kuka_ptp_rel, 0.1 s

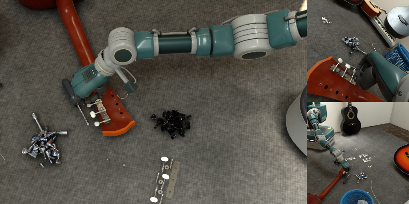R joints 36 33 13 43 31 -53 -24, 612 -539 62, -1 0 -100, 97 -22 -1, 0, tips 17 39 106, 19 52 108, 7 44 74, -10 40 66, -21 39 59. Torso joints 9. Camera 823 -87 1004, -34 -33 -88, -80 60 8

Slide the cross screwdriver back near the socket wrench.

PTP_REL {A1 0.07, A2 -0.06, A3 0.00, A4 -0.50, A5 0.09, A6 0.41, A7 -0.27}
SET_little({little_x 0.1, little_y -0.8, little_z -1.1})
